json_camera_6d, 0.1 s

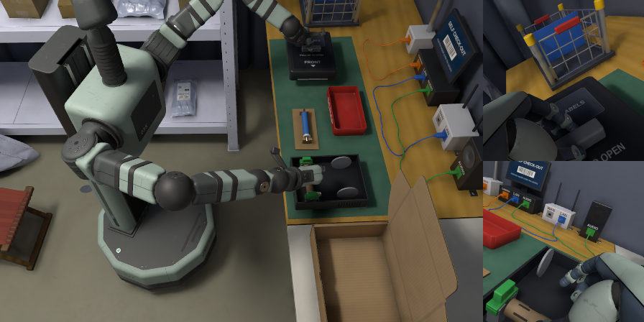R 209 33 1330, 12 3 99, 98 -13 -12, 31, tips 13 9 105, 12 69 105, 5 37 62, -9 34 56. L 257 -423 1623, 45 49 75, 4 83 -56, 13, tips 12 -25 104, 20 -50 106, 5 -51 105, -8 -37 47. Base. Camera 1995, -2 -56 -83
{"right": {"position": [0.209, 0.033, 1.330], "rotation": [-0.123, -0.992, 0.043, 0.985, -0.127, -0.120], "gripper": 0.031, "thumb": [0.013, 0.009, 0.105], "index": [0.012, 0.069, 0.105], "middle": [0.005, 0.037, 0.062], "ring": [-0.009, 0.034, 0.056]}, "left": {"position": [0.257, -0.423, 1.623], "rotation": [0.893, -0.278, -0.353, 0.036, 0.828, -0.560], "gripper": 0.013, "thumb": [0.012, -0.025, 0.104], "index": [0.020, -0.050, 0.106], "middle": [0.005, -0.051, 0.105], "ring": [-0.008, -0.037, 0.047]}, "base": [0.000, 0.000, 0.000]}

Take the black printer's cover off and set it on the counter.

{"right": {"position": [0.208, 0.034, 1.330], "rotation": [-0.124, -0.991, 0.044, 0.984, -0.129, -0.124], "gripper": 0.031, "thumb": [0.013, 0.009, 0.105], "index": [0.012, 0.069, 0.105], "middle": [0.005, 0.037, 0.062], "ring": [-0.009, 0.034, 0.056]}, "left": {"position": [0.256, -0.407, 1.644], "rotation": [0.893, -0.277, -0.356, 0.034, 0.828, -0.560], "gripper": 0.000, "thumb": [0.014, -0.043, 0.098], "index": [0.018, -0.040, 0.102], "middle": [0.005, -0.043, 0.102], "ring": [-0.008, -0.037, 0.047]}, "base": [0.000, 0.000, 0.000]}
